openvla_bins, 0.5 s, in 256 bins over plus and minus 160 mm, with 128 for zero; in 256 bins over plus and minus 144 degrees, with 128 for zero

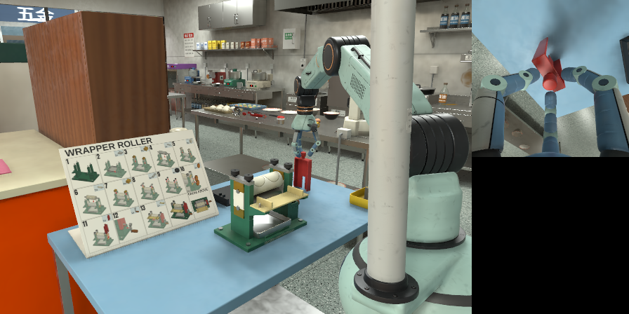R 258 -17 1350, 1 96 27, -95 -8 32, 34, tips 0 -25 147, 22 12 147, -22 13 146. Base. Camera 501, 0 -96 -27

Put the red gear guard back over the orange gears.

128 128 128 128 128 128 31 128 133 128 125 127 128 131 126 128 128 128 128
